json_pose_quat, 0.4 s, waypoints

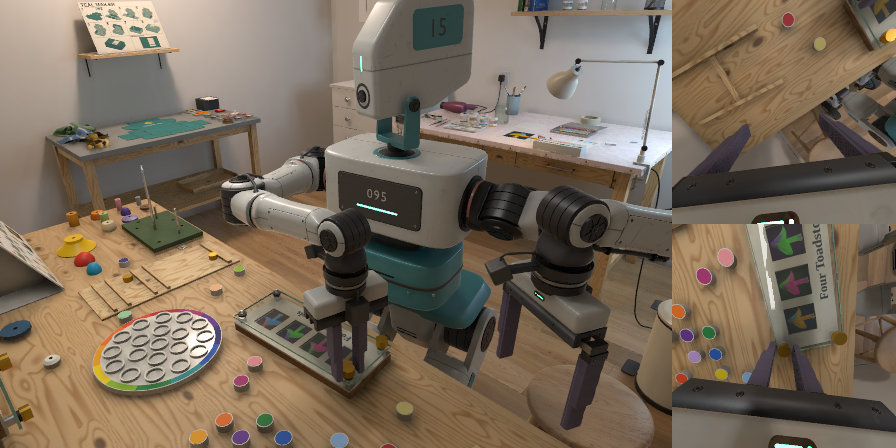R 417 115 55, 0 0 -100, -91 41 0, 30. L 346 394 126, -1 -1 -100, -58 -82 2, 128. Base. Camera 907 479 617, -71 -55 -43, -60 80 -3
{"right": {"position": [0.417, 0.115, 0.055], "rotation": [0.001, 0.542, -0.841, -0.001], "gripper": 0.030}, "left": {"position": [0.346, 0.394, 0.126], "rotation": [0.007, 0.953, -0.302, -0.002], "gripper": 0.128}, "base": [0.000, 0.000, 0.000]}

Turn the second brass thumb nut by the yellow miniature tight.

{"right": {"rotation": [0.001, 0.546, -0.838, -0.001], "gripper": 0.012}}
